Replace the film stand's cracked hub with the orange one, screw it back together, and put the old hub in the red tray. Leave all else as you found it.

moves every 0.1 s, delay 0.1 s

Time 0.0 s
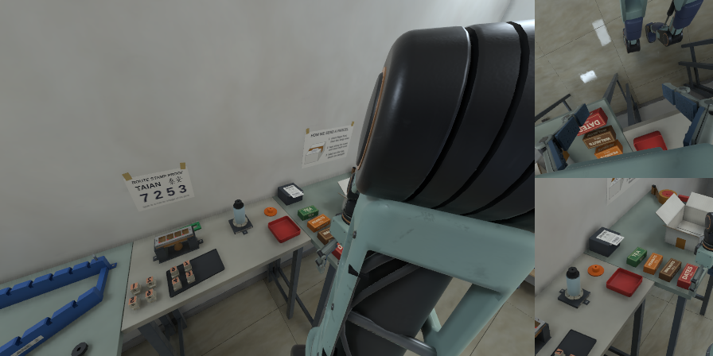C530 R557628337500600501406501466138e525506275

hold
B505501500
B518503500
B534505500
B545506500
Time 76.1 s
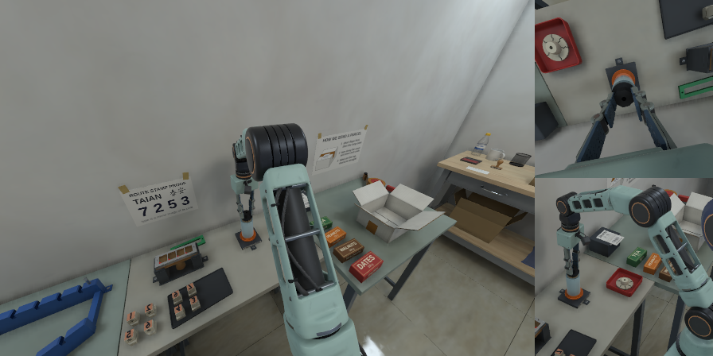C530 R478629400499600500413500450032e502528323

R500504500500504500500
R500502500500525500500
R500502500499547499500
R500502500499557499500
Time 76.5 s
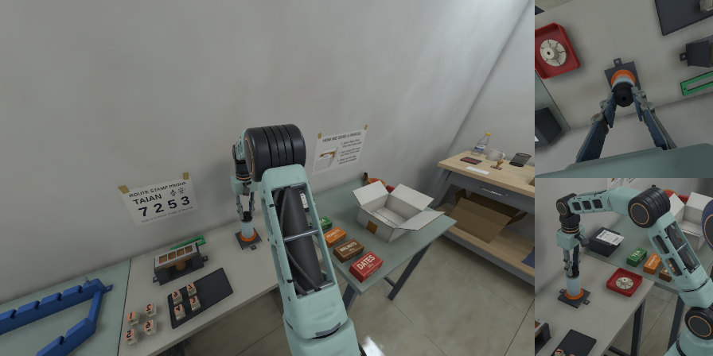C530 R478630400499600500403499474032e499529322

R500502500499559499500
R500502500499560499500
R500502500499560499500
R500502500499559499500
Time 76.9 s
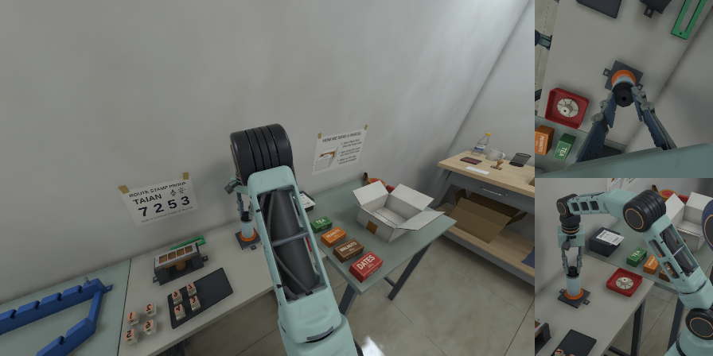C530 R478630400499600501413499549032e495529321

R500502500498559499500
R500502500498560499500
R500502500498560499500
R500502500498559499500
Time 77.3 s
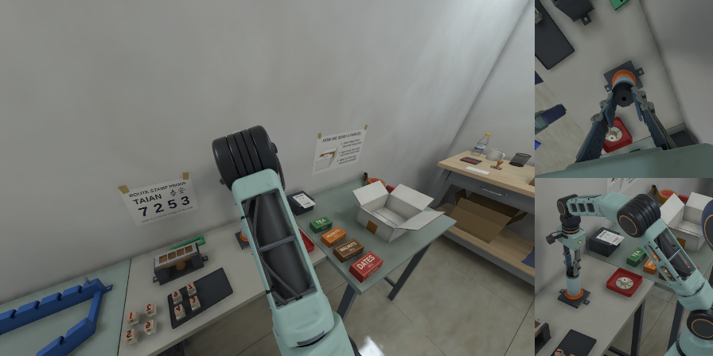C530 R478630400499600501495499600032e488530318

R500502500498559499500
R500502500498559499500
R500502500498556500500
R500502500498534500500
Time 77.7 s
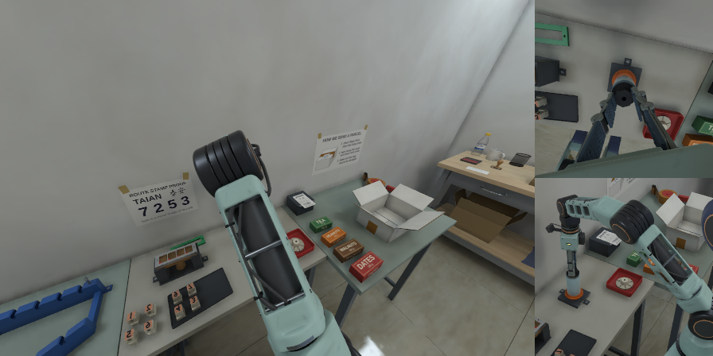C530 R478630400500600501567499574032e483532317

R500502500498513500500
hold
hold
R500500500500500500500
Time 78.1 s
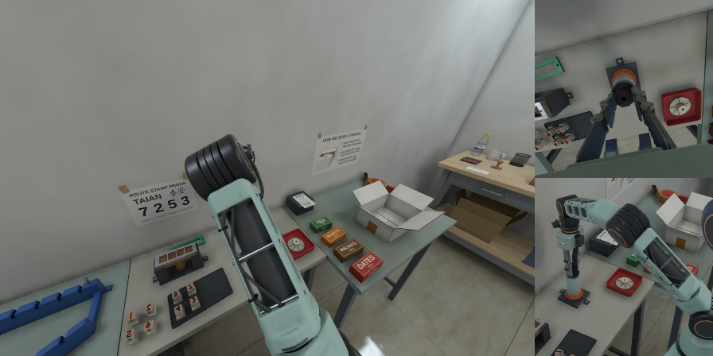C530 R478630400500600501587500549032e480534317

hold
hold
hold
R500500500500500500512
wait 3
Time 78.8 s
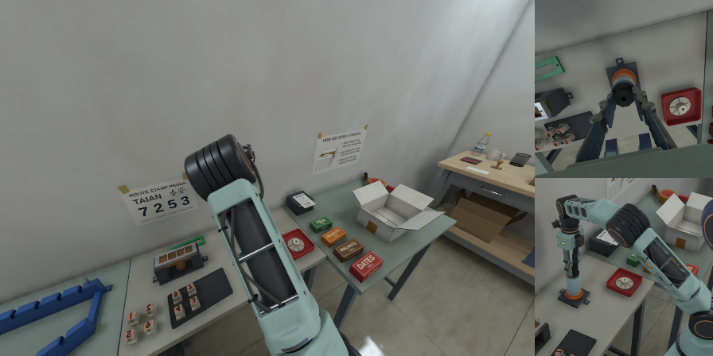C530 R478630400500600501587500549044e480534317

R500500500500498500500
R500501500499479500500
R500501500499456501500
R500500500500444501500
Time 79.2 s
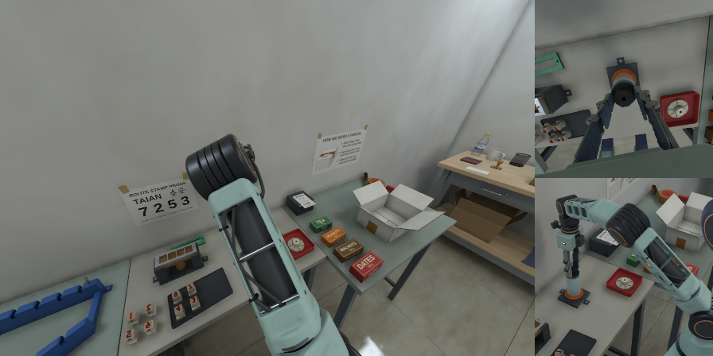C530 R478630400500600500580500561045e481533317

R500499499501442501500
R500499499500441501500
R500500500500441501500
R500500501501441501500
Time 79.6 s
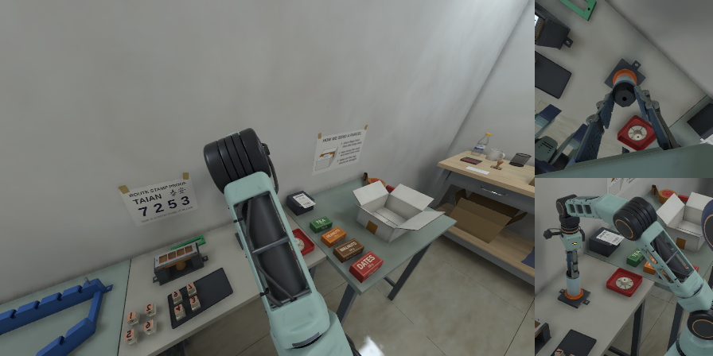C530 R478630400500600500505500600045e488531319

R500500500501441501500
R501500500500442500500
R501500500500442500500
R500500500500441501500
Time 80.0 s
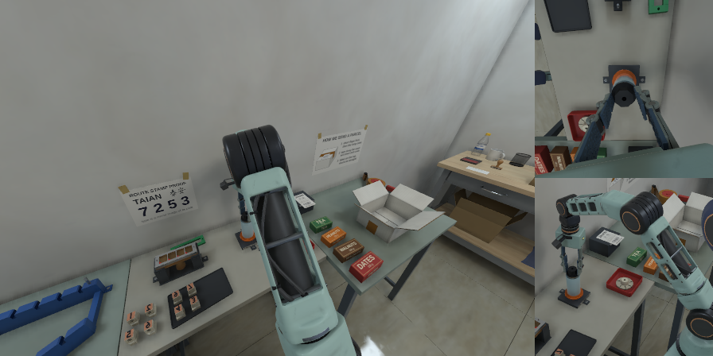C530 R478630400500600500418500558044e495529321

R500500500500441501500
R500500500501441501500
R500500500501440501500
R500500500500441501500
